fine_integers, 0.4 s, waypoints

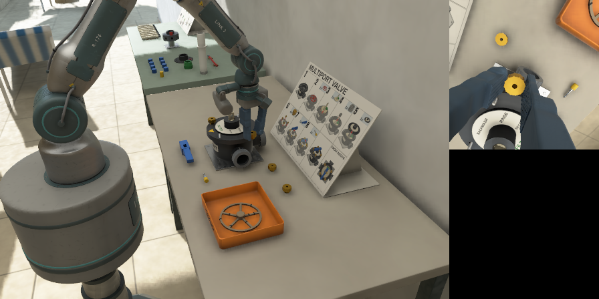R 536 103 138, 0 0 -100, -94 -33 0, 24. Base. Camera 311 -936 749, 12 84 -53, 98 -17 -5
53638,10287,13763,25609,-18169,62,2449,0,0,0

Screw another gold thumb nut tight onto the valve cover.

54141,15584,14456,26773,-16416,-82,0,0,-11,2
